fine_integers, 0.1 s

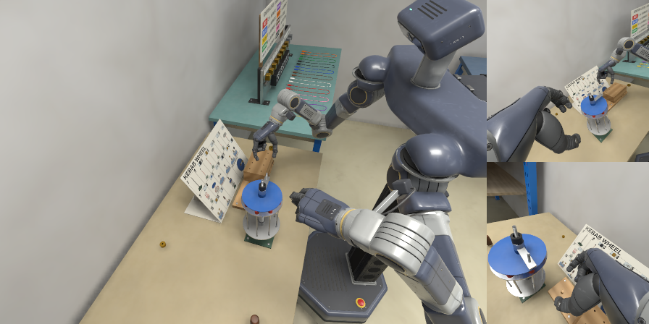R 438 -103 1037, -11 37 -92, 97 25 -1, 35, tips 15 13 124, 15 81 125, 7 44 74, -10 40 66, -21 39 60. L 333 291 1237, 0 -42 -91, -79 55 -25, 50, tips 14 -14 124, 24 -79 126, 6 -80 125, -10 -40 66, -21 -39 60. Base. Camera 460 648 1753, 6 -71 -71, -100 -5 -4
43809,-10251,103650,-17235,-22135,-3282,3477,1529,1250,12423,1544,8078,12506,653,4376,7392,-978,4008,6625,-2135,3943,5951,33259,29123,123716,12820,-25984,5693,5035,1445,-1416,12432,2379,-7947,12554,595,-7955,12506,-1001,-4030,6590,-2143,-3883,5973,0,0,0

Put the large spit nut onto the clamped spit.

43192,-15183,100060,-17481,-22529,-2817,3457,1543,1309,12415,1546,8094,12507,654,4377,7402,-983,4006,6596,-2095,3946,5931,33274,29137,123682,12823,-25986,5682,5012,1451,-1423,12433,2351,-7989,12545,593,-7959,12503,-1006,-4045,6598,-2081,-3908,5897,1,10,3
